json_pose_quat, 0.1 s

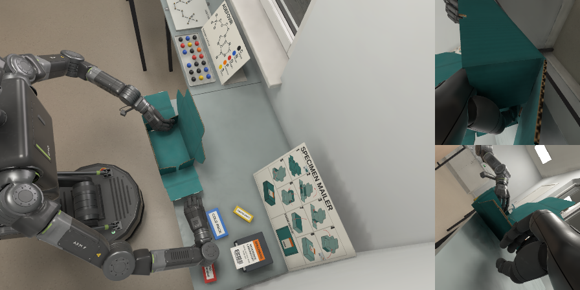R 501 -280 39, 20 65 -73, -24 75 61, 16, tips 15 32 124, 21 62 126, 4 63 126, -12 63 122, -27 65 109. L 497 113 22, 74 1 -68, -2 100 0, 0, tips 15 -39 124, 21 -53 125, 4 -51 125, -12 -49 122, -28 -49 109. Base. Camera 410 -531 1200, 21 37 -90, 95 -30 10
{"right": {"position": [0.501, -0.280, 0.039], "rotation": [0.136, -0.079, 0.927, 0.342], "gripper": 0.016, "thumb": [0.015, 0.032, 0.124], "index": [0.021, 0.062, 0.126], "middle": [0.004, 0.063, 0.126], "ring": [-0.012, 0.063, 0.122], "little": [-0.027, 0.065, 0.109]}, "left": {"position": [0.497, 0.113, 0.022], "rotation": [0.402, -0.009, 0.915, 0.004], "gripper": 0.000, "thumb": [0.015, -0.039, 0.124], "index": [0.021, -0.053, 0.125], "middle": [0.004, -0.051, 0.125], "ring": [-0.012, -0.049, 0.122], "little": [-0.028, -0.049, 0.109]}, "base": [0.000, 0.000, 0.000]}

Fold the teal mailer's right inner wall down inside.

{"right": {"position": [0.501, -0.278, 0.038], "gripper": 0.015}, "left": {"position": [0.497, 0.113, 0.017], "rotation": [0.406, -0.011, 0.914, 0.002], "thumb": [0.016, -0.057, 0.117], "index": [0.020, -0.046, 0.122], "middle": [0.005, -0.045, 0.122], "ring": [-0.011, -0.044, 0.119]}}
